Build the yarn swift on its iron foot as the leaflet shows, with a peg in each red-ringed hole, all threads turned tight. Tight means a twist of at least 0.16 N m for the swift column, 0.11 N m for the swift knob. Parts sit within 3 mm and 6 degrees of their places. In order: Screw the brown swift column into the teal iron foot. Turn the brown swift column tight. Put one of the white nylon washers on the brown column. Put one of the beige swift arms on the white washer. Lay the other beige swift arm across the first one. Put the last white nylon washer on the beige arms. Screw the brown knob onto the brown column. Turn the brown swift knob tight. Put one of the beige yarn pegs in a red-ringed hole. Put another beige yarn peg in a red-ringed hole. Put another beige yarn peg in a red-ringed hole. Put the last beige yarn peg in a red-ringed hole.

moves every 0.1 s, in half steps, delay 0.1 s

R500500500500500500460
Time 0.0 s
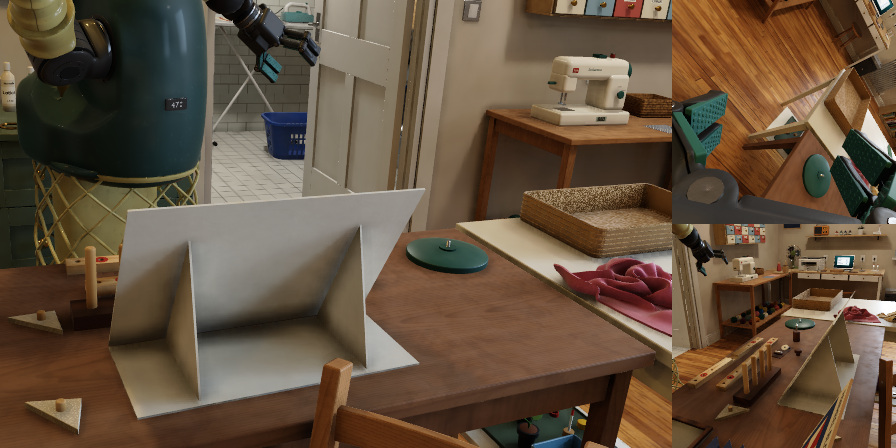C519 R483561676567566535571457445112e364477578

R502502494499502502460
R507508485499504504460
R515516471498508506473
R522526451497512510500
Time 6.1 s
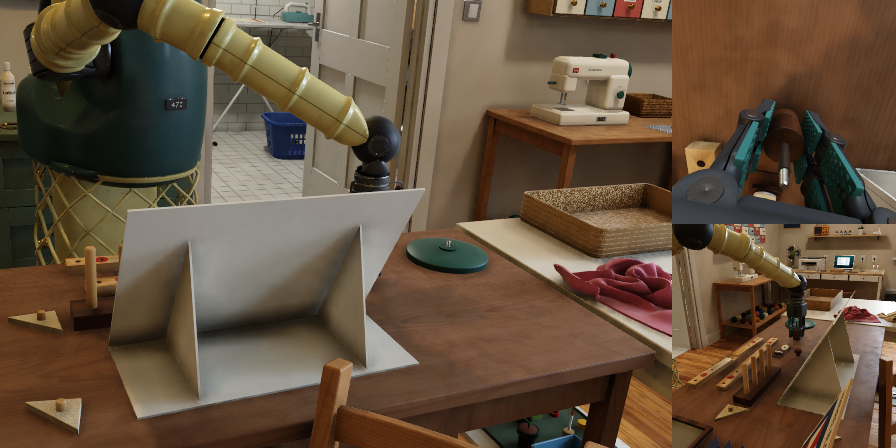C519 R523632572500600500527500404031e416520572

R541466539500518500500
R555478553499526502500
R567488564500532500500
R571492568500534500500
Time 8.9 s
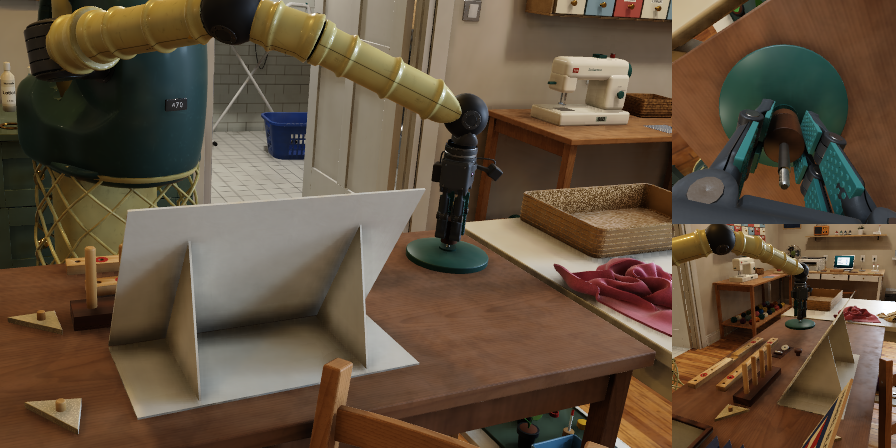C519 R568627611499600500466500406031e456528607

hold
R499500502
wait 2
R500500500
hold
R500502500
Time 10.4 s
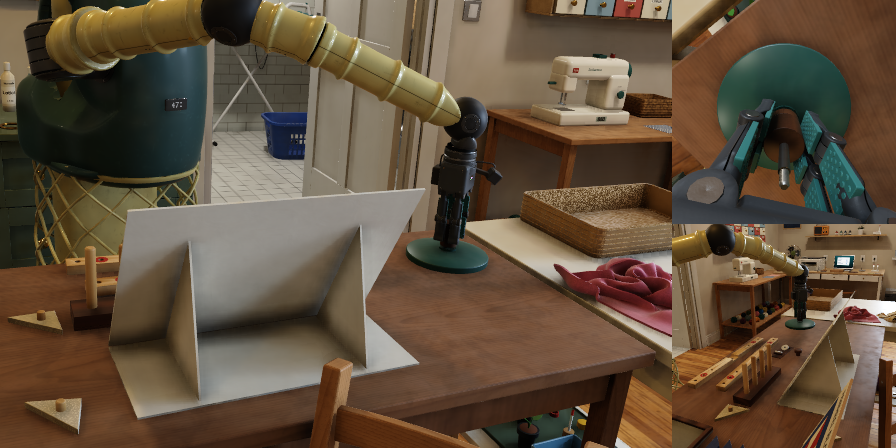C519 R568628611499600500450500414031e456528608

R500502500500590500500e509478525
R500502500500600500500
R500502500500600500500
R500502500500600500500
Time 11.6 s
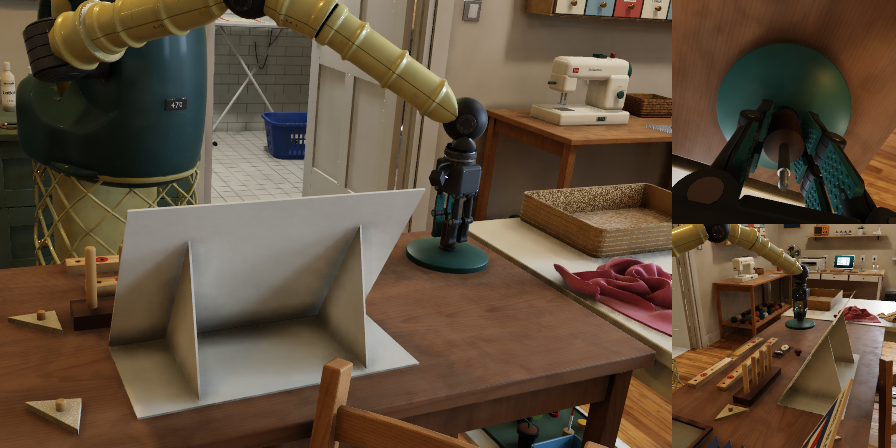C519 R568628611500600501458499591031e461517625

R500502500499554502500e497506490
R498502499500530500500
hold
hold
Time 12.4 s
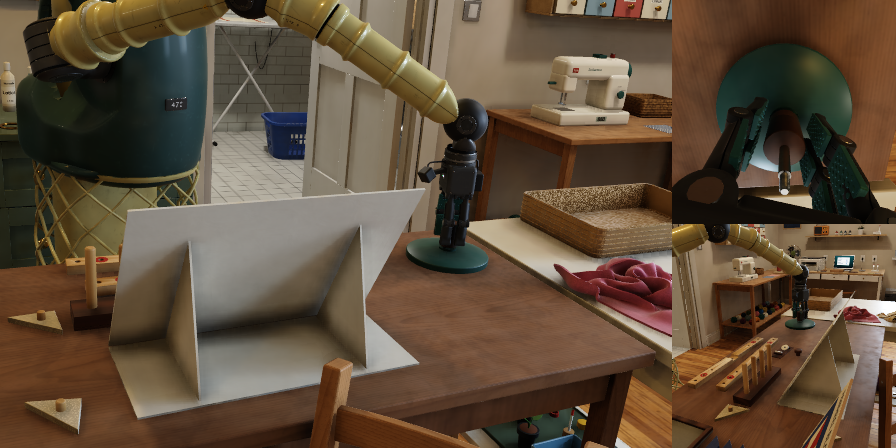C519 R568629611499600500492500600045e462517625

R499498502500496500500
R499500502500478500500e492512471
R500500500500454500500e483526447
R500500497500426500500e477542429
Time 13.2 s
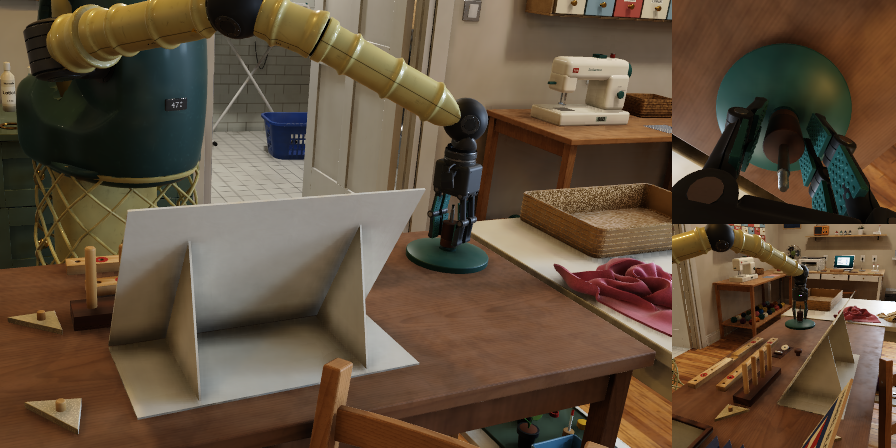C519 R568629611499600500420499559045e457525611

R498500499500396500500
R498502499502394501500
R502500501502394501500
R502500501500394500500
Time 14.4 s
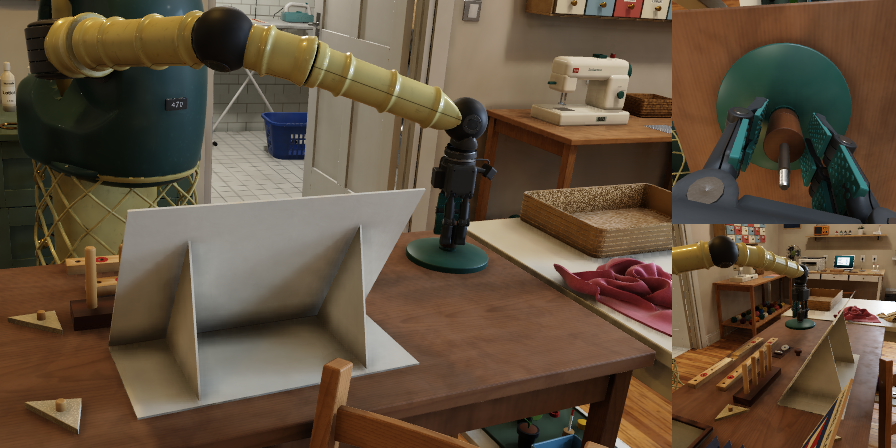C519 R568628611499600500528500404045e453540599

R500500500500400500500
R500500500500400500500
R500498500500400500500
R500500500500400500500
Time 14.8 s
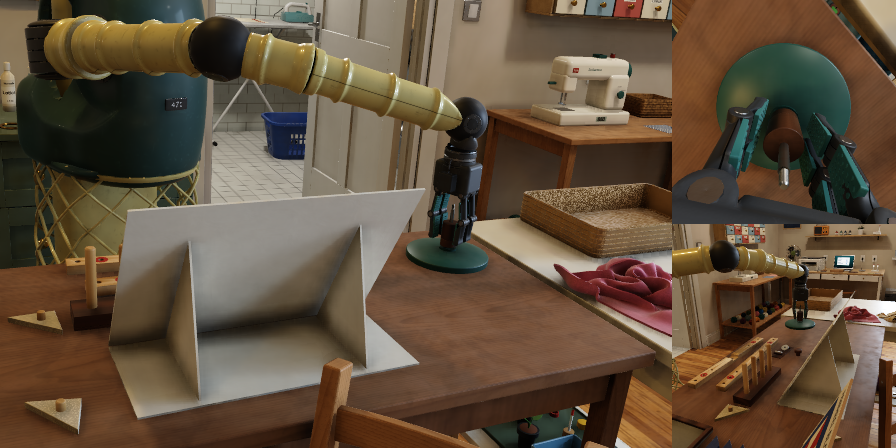C519 R568628611499600500588501452045e452544597

R500500500500400500500e500508497
R500500500500398500500
R499498502500398500500
R499500502499400502500
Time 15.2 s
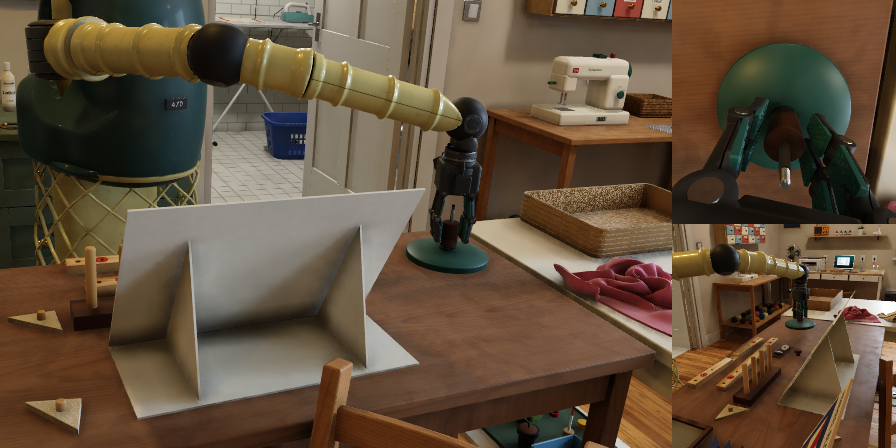C519 R568628611499600500598501518045e452546596

R500500500500400500500
R502500501500400500500
R500500500500398500500
R500498500500404500500
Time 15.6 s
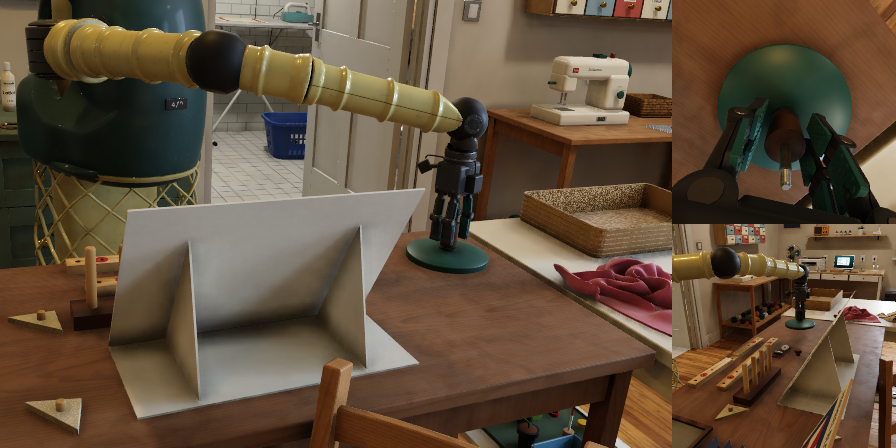C519 R568628611499600500550500587045e451550595

R500500500500422500500
R500500500500444500500
R500500500500470500500
hold
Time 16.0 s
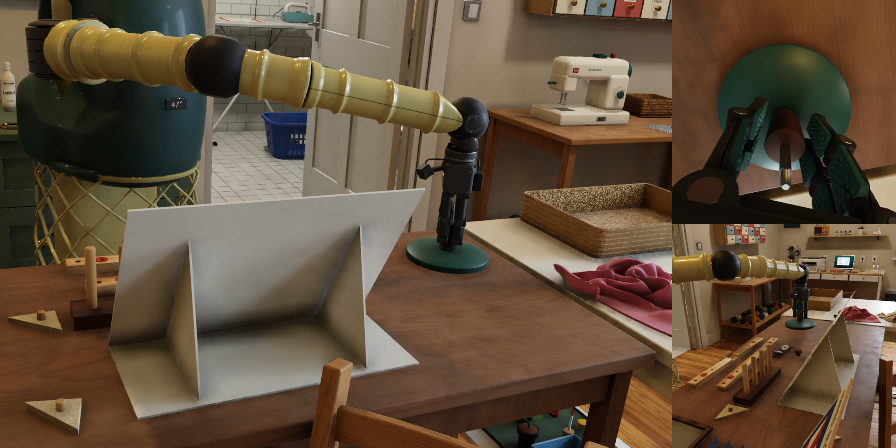C519 R568628611499600500508500600045e451551595

hold
R499500502500500500460
R499500502500500500460
R500498500500500500460
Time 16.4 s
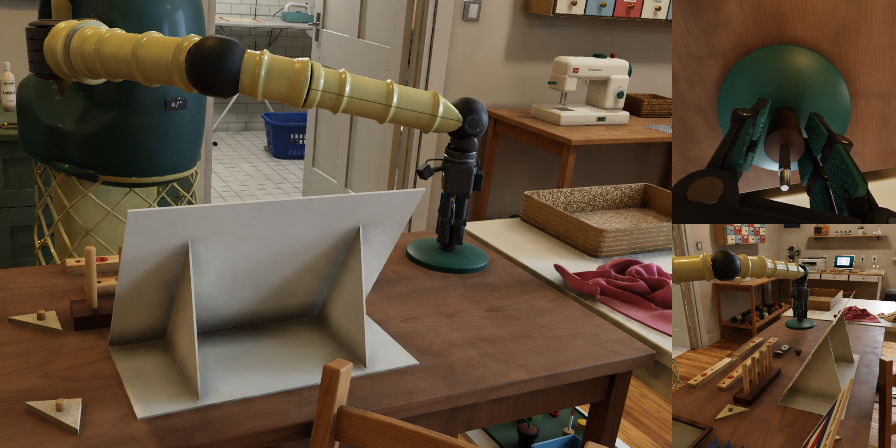C519 R568628611499600500507500600032e451551595

hold
R500498500498506499500
R500498500498526499500
R500498500500548500500
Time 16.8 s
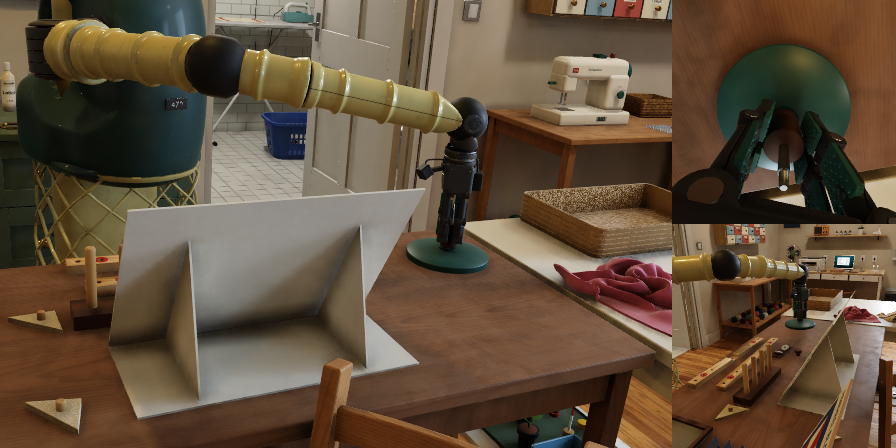C519 R568628611499600500512500599031e451551595

R500498500500572500500
R500498500500590500500
R500498500500596500500
R501498498500598500500e502480507
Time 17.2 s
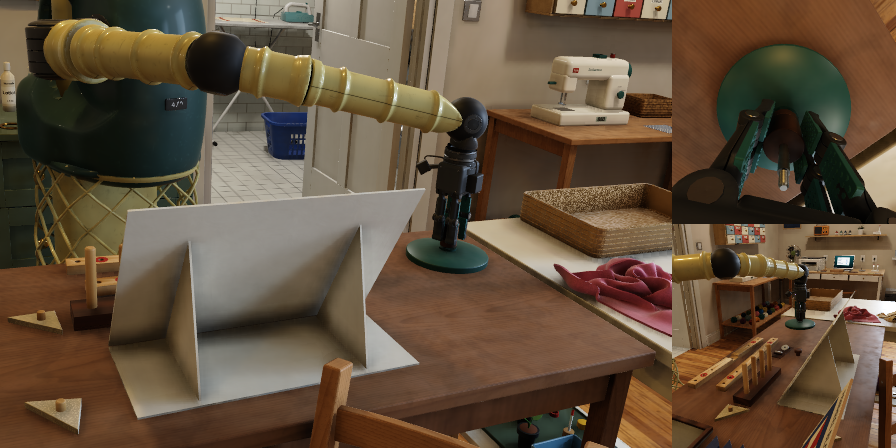C519 R568629611499600500572501570031e452549595

R501498498500600500500
R500498500500600500500
R498498499500600500500
R498498499500600500500
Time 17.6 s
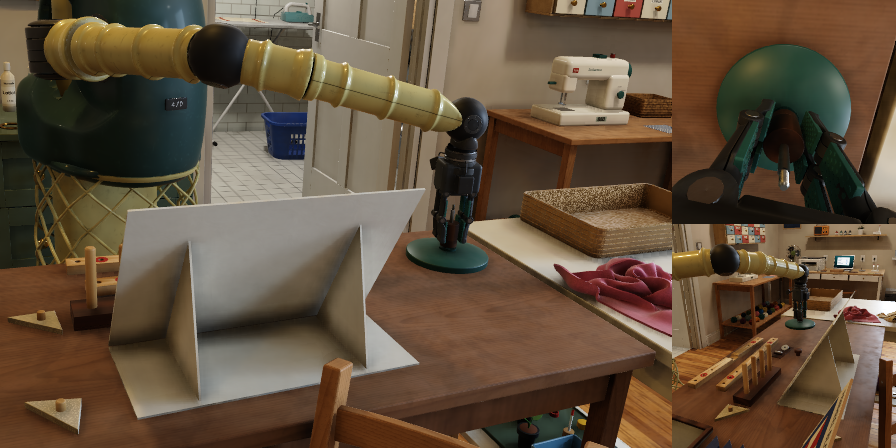C519 R568629611499600500600501500031e452546597

R498498499499602502500
R498500499499604502500
R498500499500602500500
R498500499500604500500
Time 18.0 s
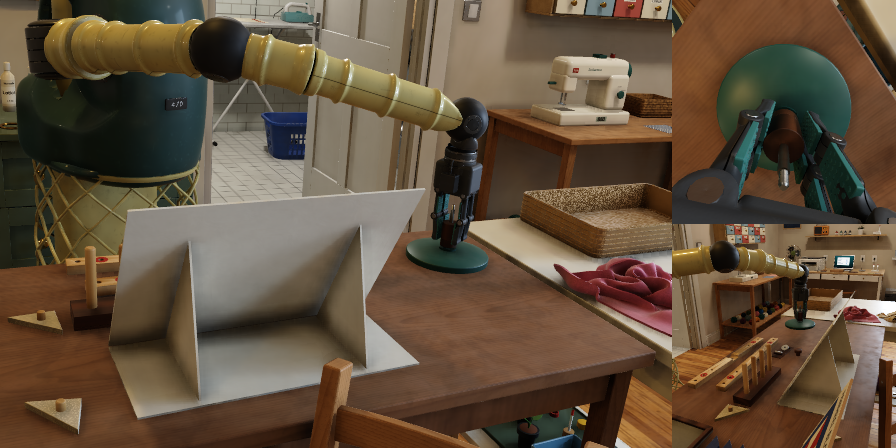C519 R568629611499600500570501429031e452543598

R498500499499604502500
R498500499499604502500
R498500499499604502500e506476515
R498500499500604500500
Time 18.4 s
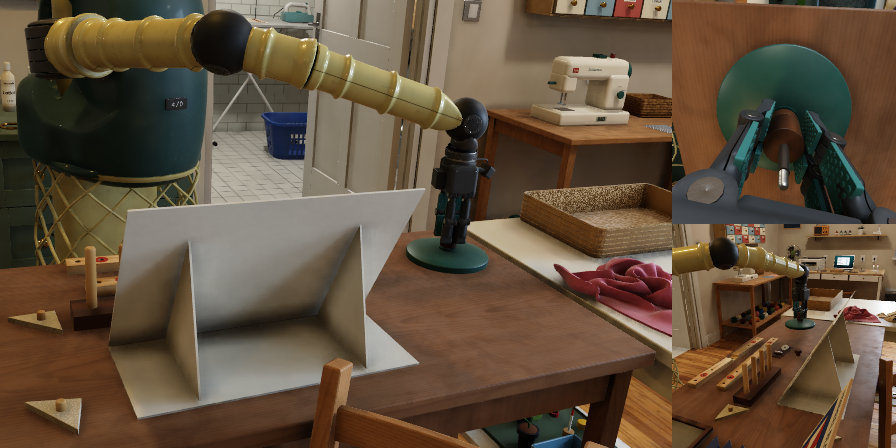C519 R568629611499600501498501400031e453539600

R500500500499604502500
R500500500499604502500
R499500502497604500500
R500500500497602500500
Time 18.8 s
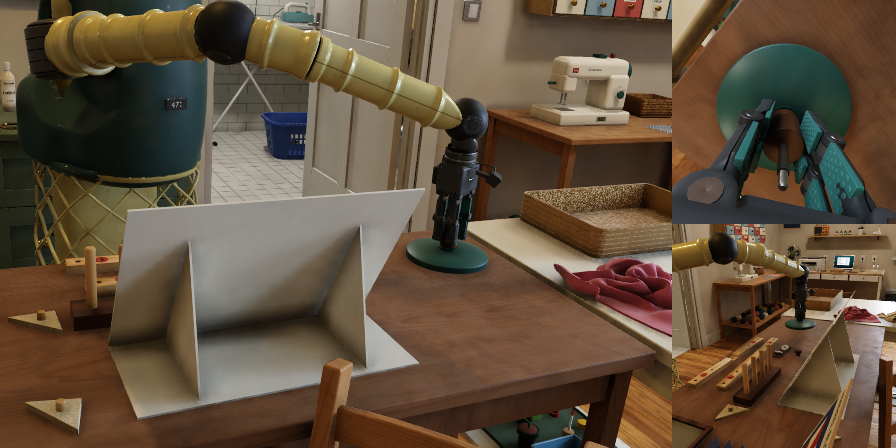C519 R568629611499600500434500425031e454536602

R500500500500602500500
R500500500500602500500e507474520
R500500500499604502500
R500500500499604502500
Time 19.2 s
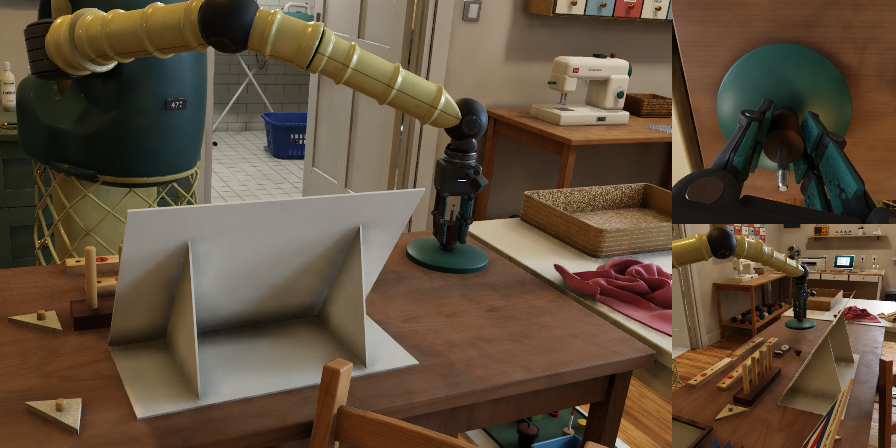C519 R568629611499600500400499504031e456530606

R500500500499604502500
R500500500499604502500
R500500500500604500500
R500500500500600500500
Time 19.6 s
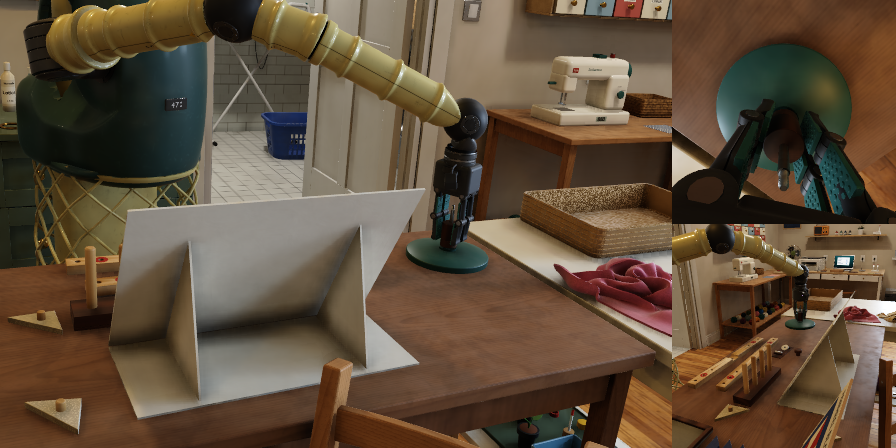C519 R568629611499600500427499568031e457527609

R500500500499584502500
R500500500499564502500
R500500500500536500500
R500500500500512500500
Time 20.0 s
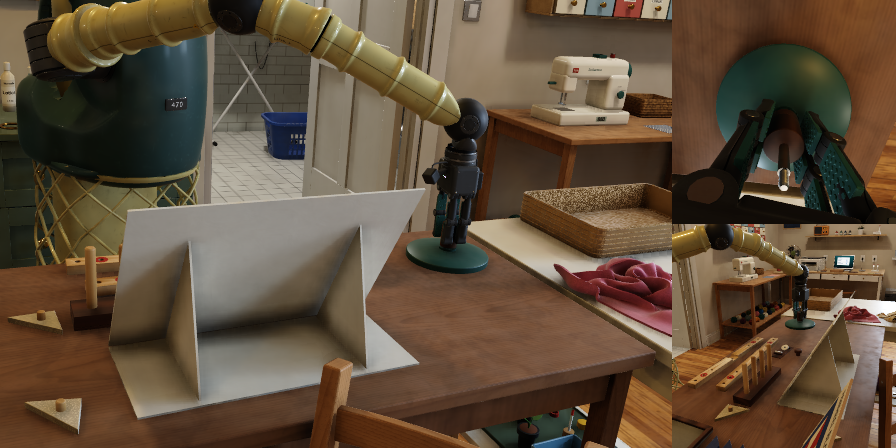C519 R568629611499600500476500597031e458524613

hold
hold
R500500500500500500514
hold
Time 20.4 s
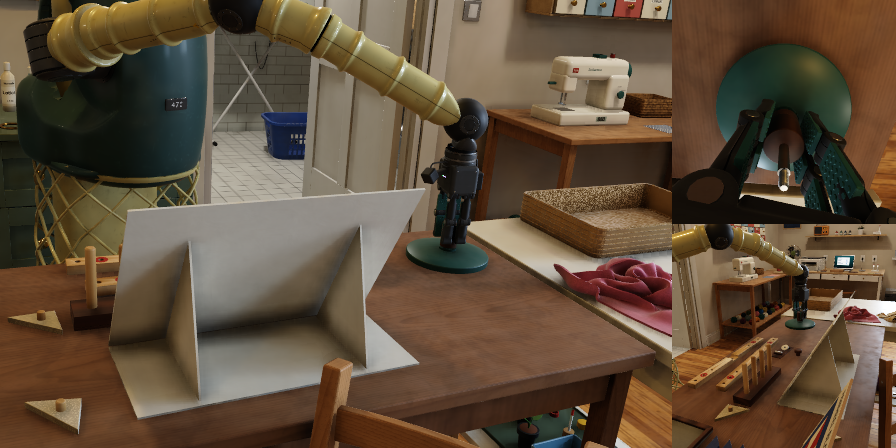C519 R568629611499600500477500597037e458524614

hold
hold
R499498502500492500500
R500500500500472500500
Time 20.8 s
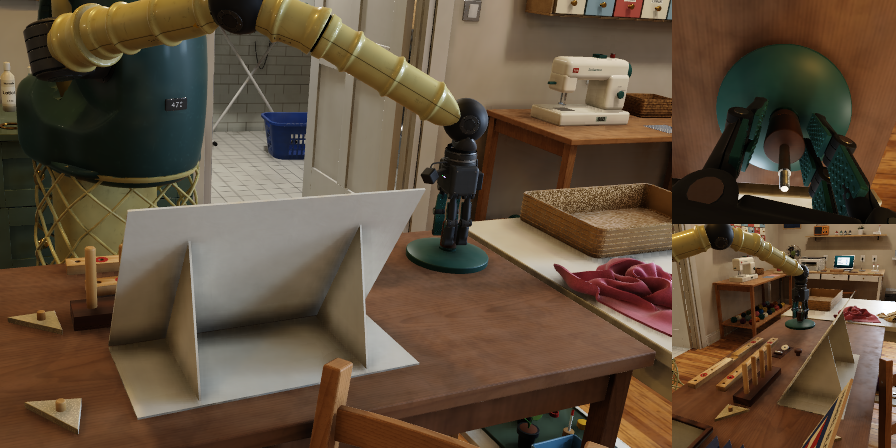C519 R568629611499600500477500597045e458524614

R500500500500446500500
R500500500500420500500e495510486
R500498500500402500500
R500498500500398500500
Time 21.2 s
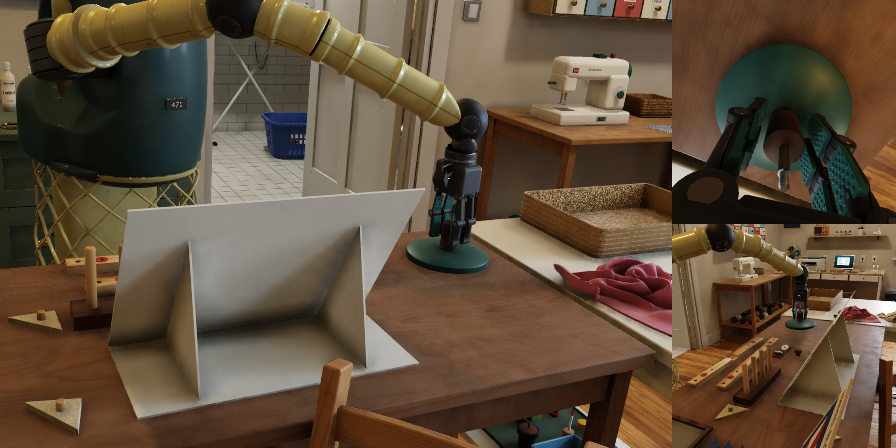C519 R568629611499600500434499575045e457525611

R500500500500396500500
R500500500500396500500
R500500500500398500500
R499500502500396500500
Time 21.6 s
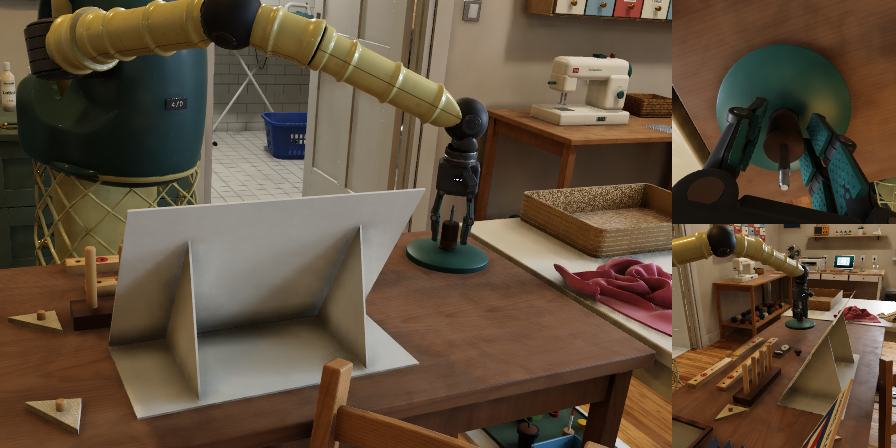C519 R568628611499600500400499505045e456530606

R500500500500396500500
R500498500500398500500
R499500502500398500500e496514489
R500500500500396500500
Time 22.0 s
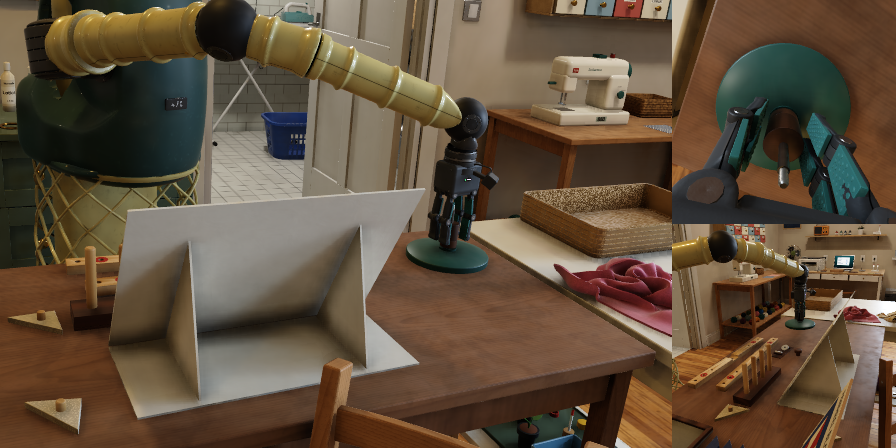C519 R568629611499600500434499425045e454535602

R500500500500398500500
R500500500500396500500
R500500500500396500500
R500498500500398500500
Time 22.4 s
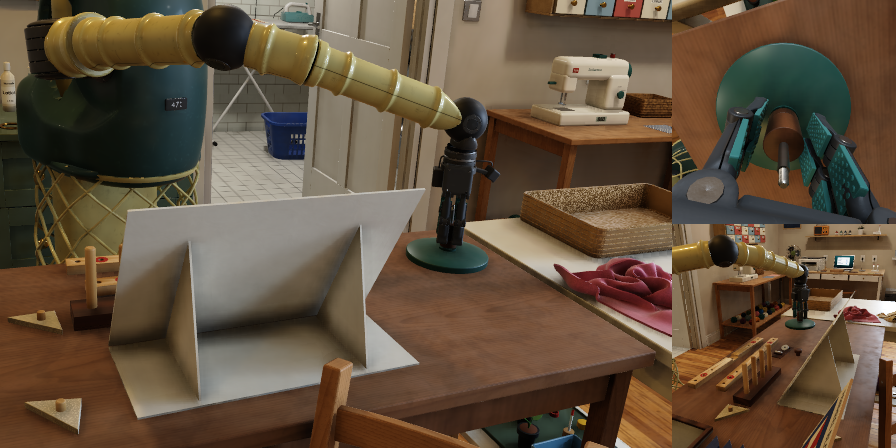C519 R568629611499600500508500400045e453540599

R499500502502398501500
R500500500502398501500
R500500500500396500500
R500500500500396500500e500510497
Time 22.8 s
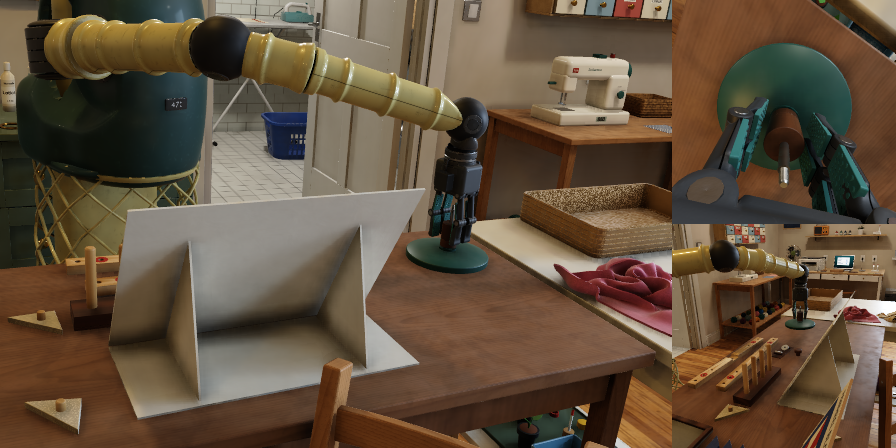C519 R568628611499600500577501436045e452544597

R500500500500396500500
R500500500500398500500
R500500500500402500500
R500498500500402500500
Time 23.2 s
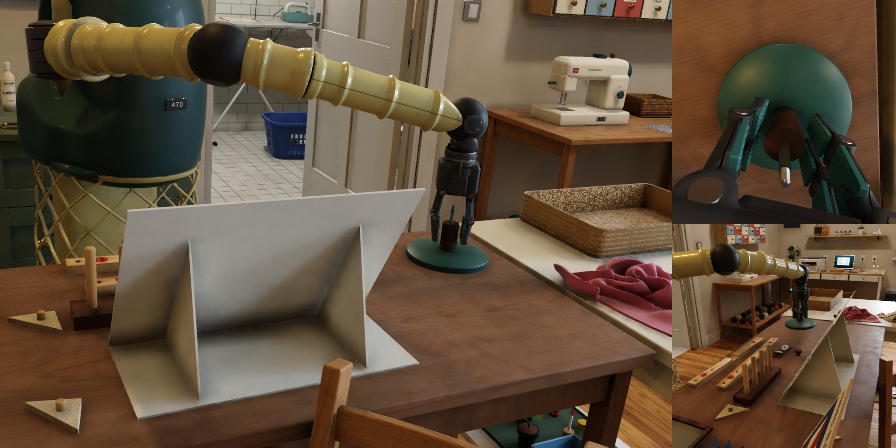C519 R568629611499600500600501509045e452547596

R499498502500402500500
R500500503500402500500
R500502500500402500500
R500500500500402500500
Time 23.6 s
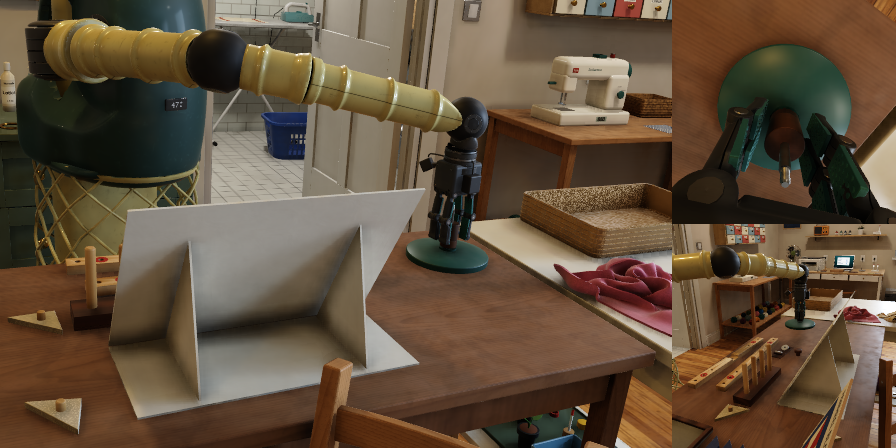C519 R568629611499600500566501575045e452550595

R500498500500404500500
R500500500500420500500
R500500500500440500500
R500500500500466500500
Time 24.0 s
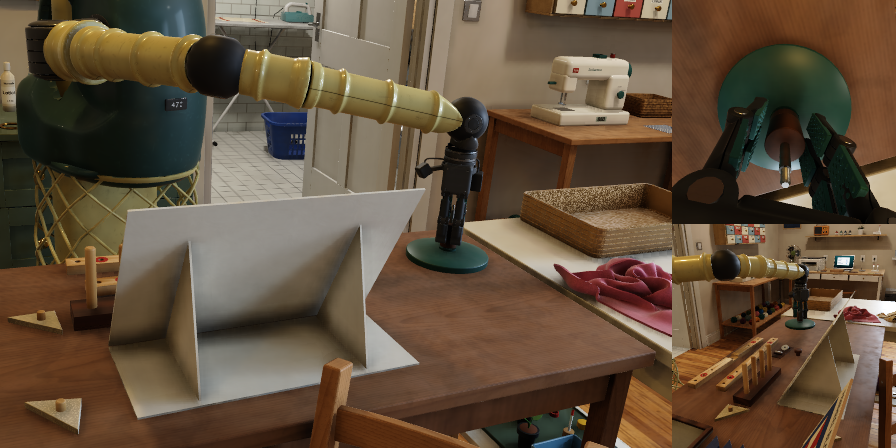C519 R568628611499600500511500599045e451551595

hold
hold
R500500500500500500460
R499500502500500500460
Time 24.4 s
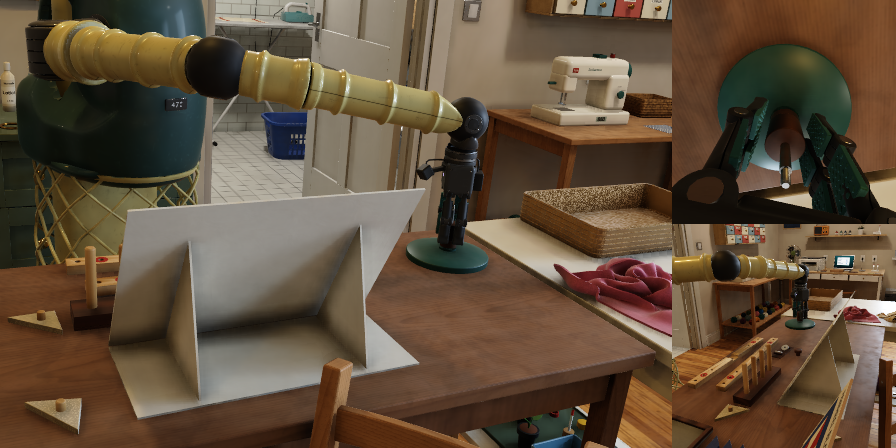C519 R568628611499600500506500600045e451552595

R499498502500502500460
R500498500500500500467
R500498500500502500500
R500498500500520500500
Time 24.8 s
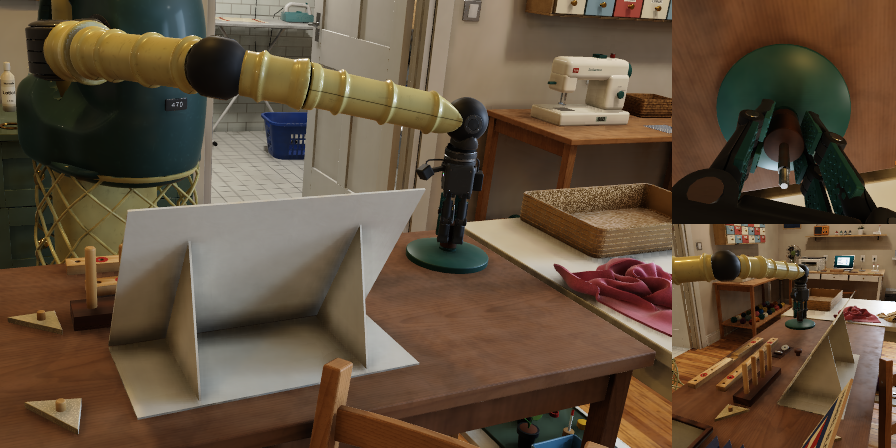C519 R568629611499600500506500600031e451552595

R500498500500542500500
R500498500498568499500
R500498500498592499500e502480504
R500498500500600500500
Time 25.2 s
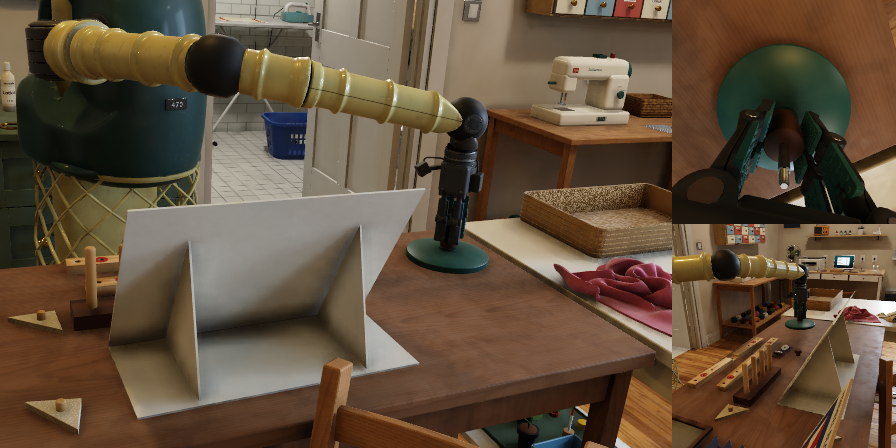C519 R568629611499600500554500584031e451550595

R500498500500600500500
R500498500500602500500
R500498500500602500500
R500498500500602500500
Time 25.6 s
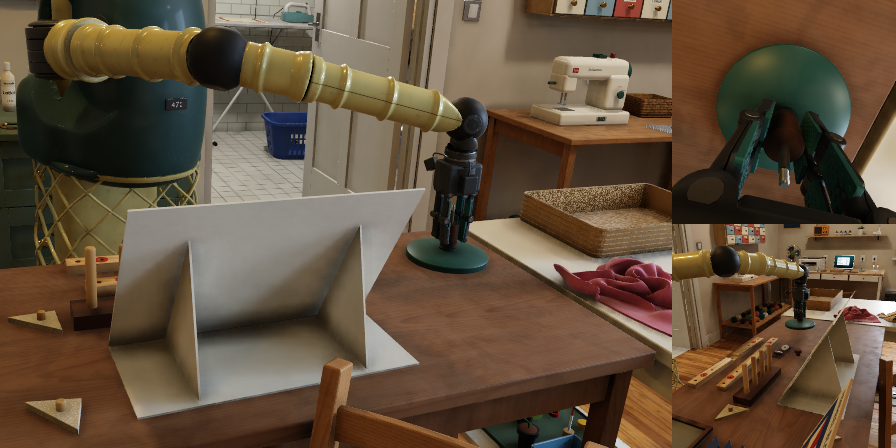C519 R568629611499600500598501522031e452547596

R500500500500602500500
R498500499499602502500
R498500499499602502500
R498500499500600500500
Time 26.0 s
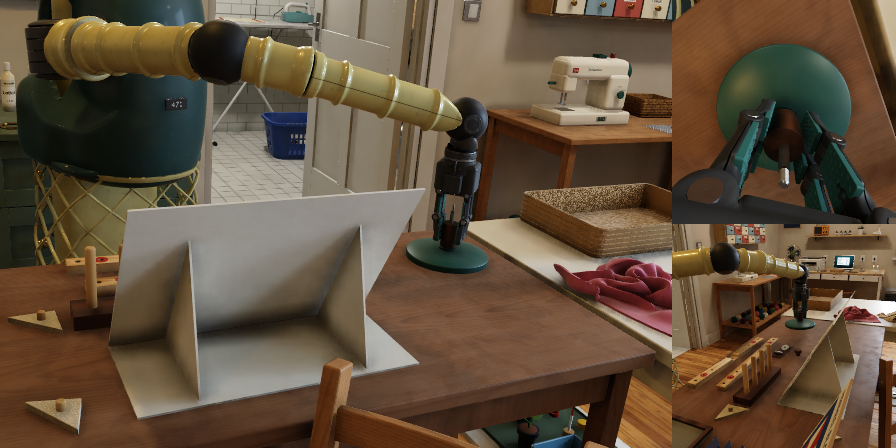C519 R568629611499600500584501446031e452544597

R498500499500602500500
R498500499499602502500e505476514
R500500500499602502500
R500500500500602500500
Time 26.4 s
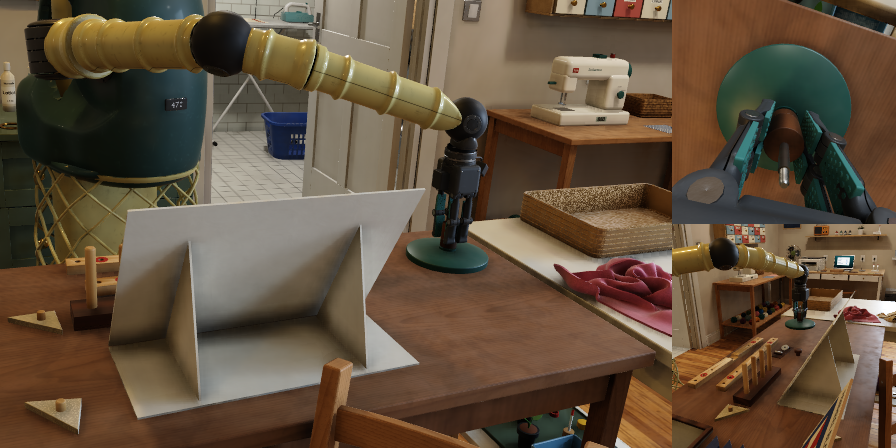C519 R568629611499600500522500402031e453540599

R498500499500602500500
R498500499500600500500
R500500500500600500500
R500500500500602500500
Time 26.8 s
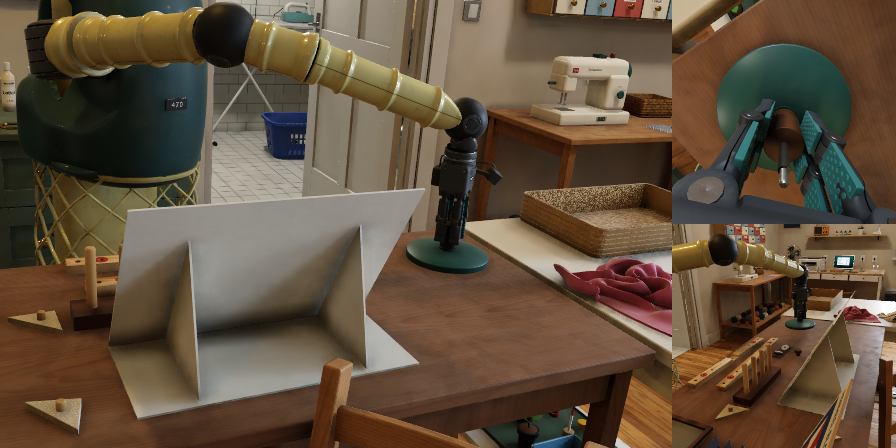C519 R568629611499600500447500415031e454537601

R500500500500602500500
R500500500500602500500
R500500500500602500500
R500500500500602500500e509474522
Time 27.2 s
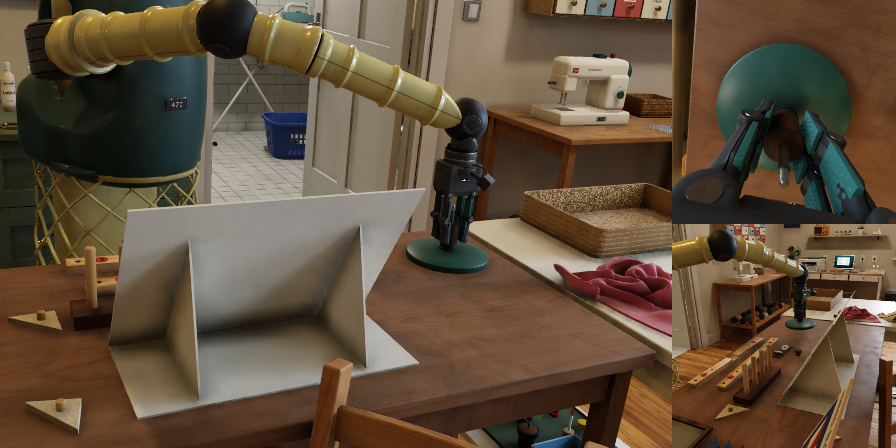C519 R568629611499600500403499478031e455533604

R500500500500602500500
R500500500500600500500
R500500500500602500500
R500500500500602500500
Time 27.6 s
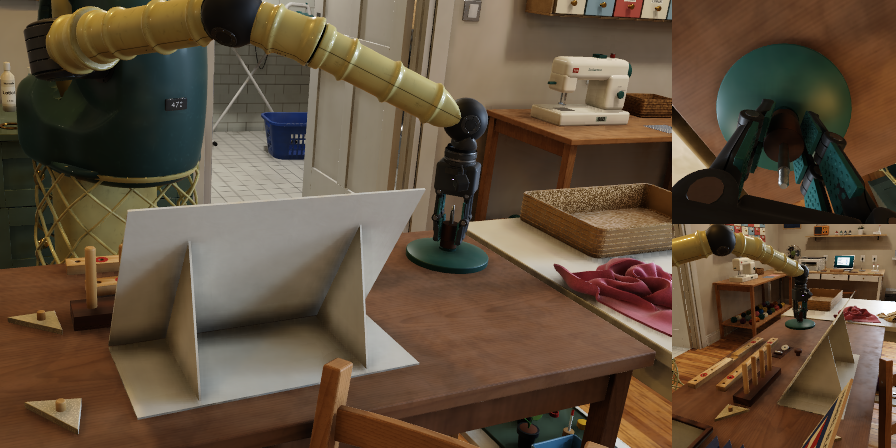C519 R568629611499600500415499553031e456528608

R500500500499600502500
R500500500499582502500
R500500500500560500500
R500500500500532500500
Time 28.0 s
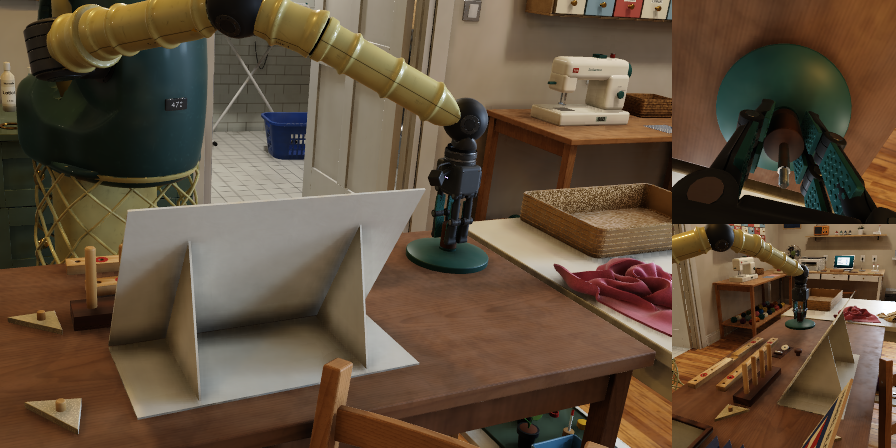C519 R568629611499600500458499591031e457525611

R500500500500510500500
R500500500500502500500
hold
R500500500500500500514
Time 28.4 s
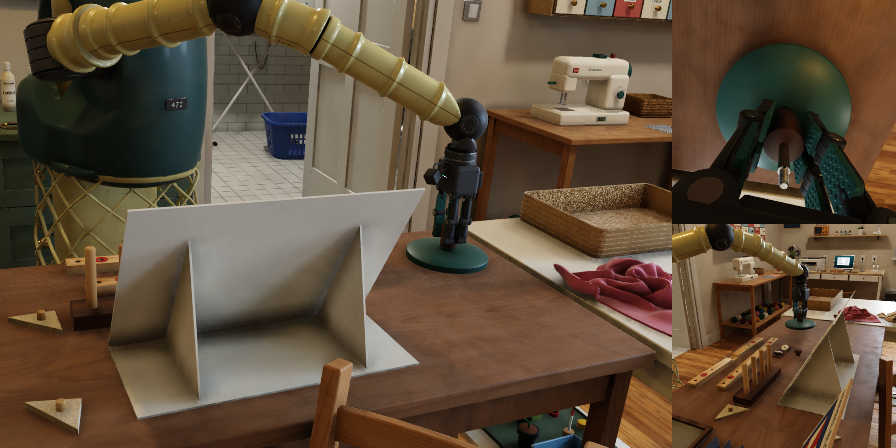C519 R568629611499600500467500594031e458524612

hold
hold
hold
R500500500500498500500
R500500500500480500500
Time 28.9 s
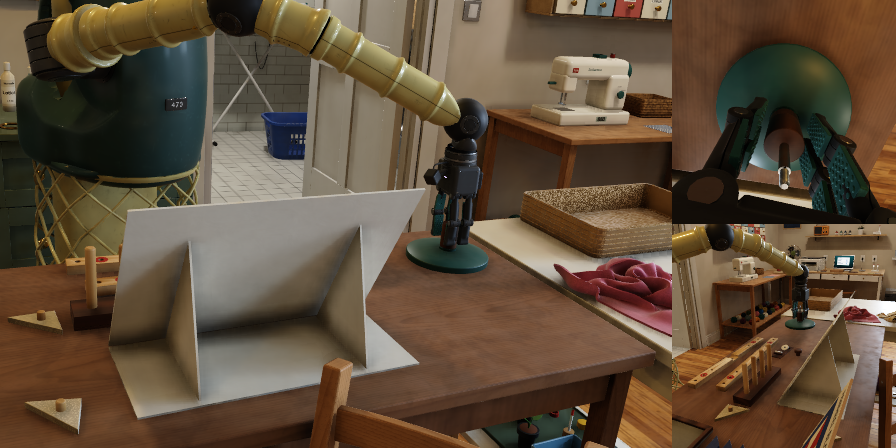C519 R568629611499600500466500594045e458525612

R500500500500458500500
R500498500500432500500
R500498500500410500500
R500500503500400500500e495514486
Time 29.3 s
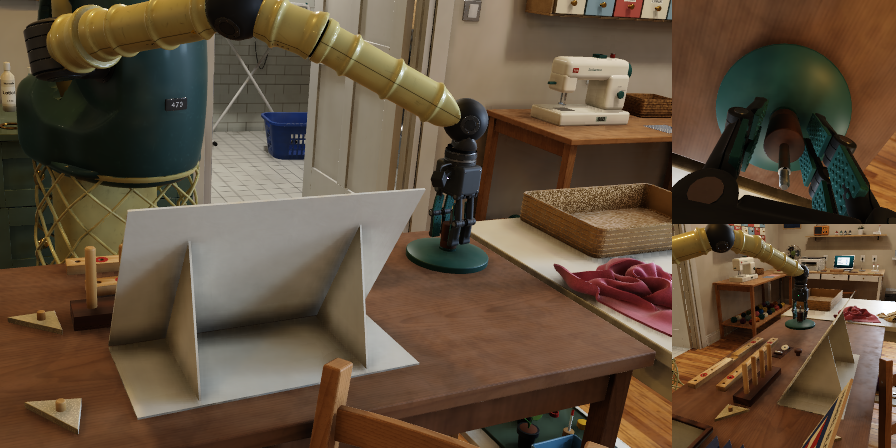C519 R568629611499600500432499573045e457528609

R499500502500398500500
R500498500500398500500
R500498500500398500500
R500502500500398500500
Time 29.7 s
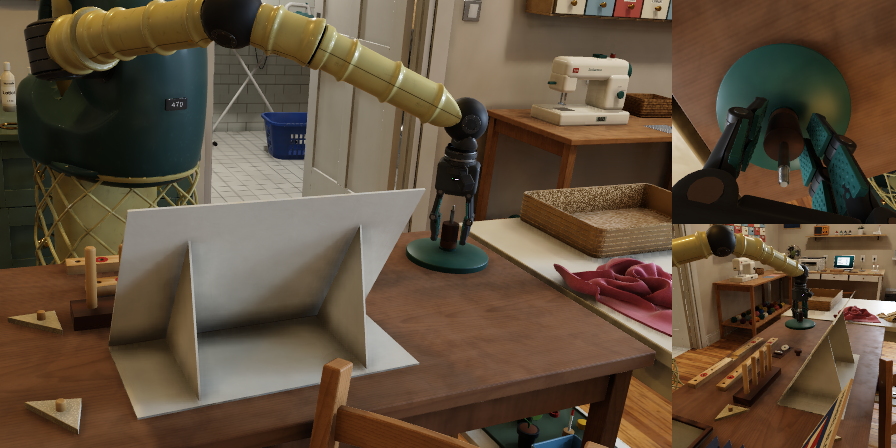C519 R568628611499600500400499504045e455531605

R500500500500398500500
R500498500500400500500
R500500500500400500500
R500500500500398500500
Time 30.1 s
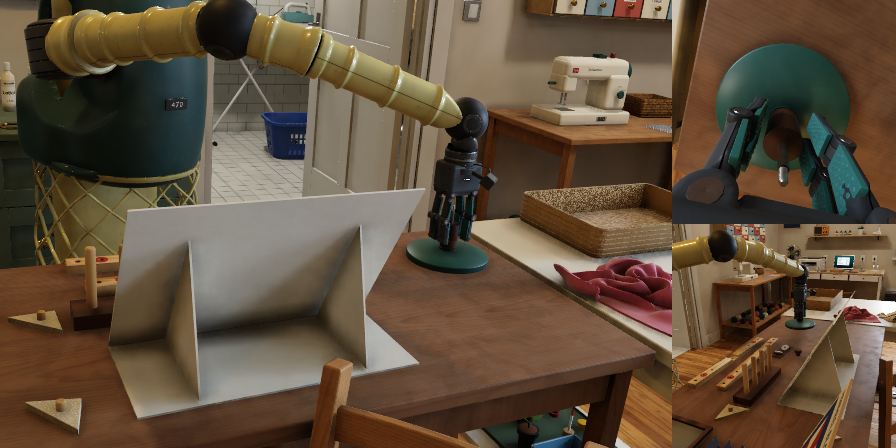C519 R568628611499600500426499433045e454536602

R500500500500398500500
R499500502500398500500
R499500502500398500500e496512492
R500500500500400500500
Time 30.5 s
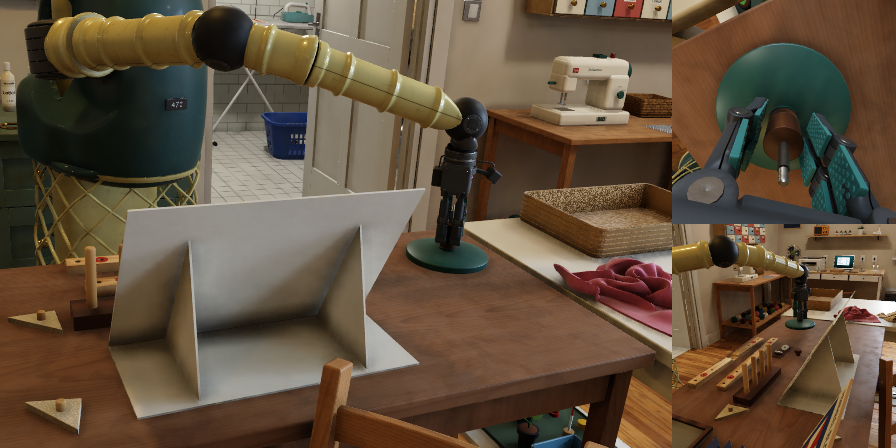C519 R568628611499600499496499400045e453540599

R500500500502400501500
R500500500502400501500
R500500500500398500500
R500498500500398500500
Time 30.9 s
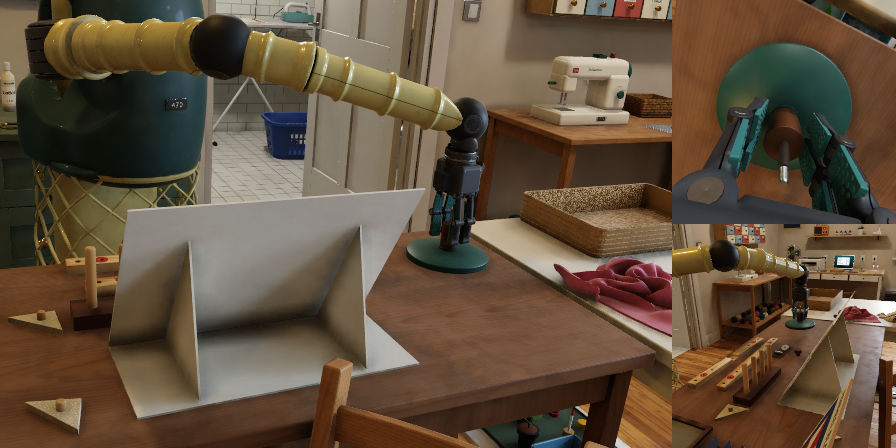C519 R568629611499600500567501426045e452544597

R500500500500398500500
R500500500500400500500
R500500500500398500500
R499500502500398500500e500506497
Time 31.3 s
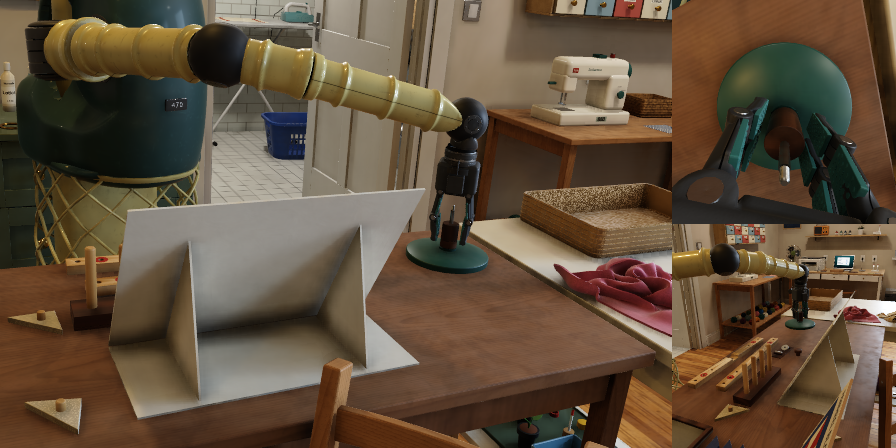C519 R568628611499600500600501496045e452547596

R500500503500400500500
R502498501500398500500
R500500500500398500500
R498500499500400500500
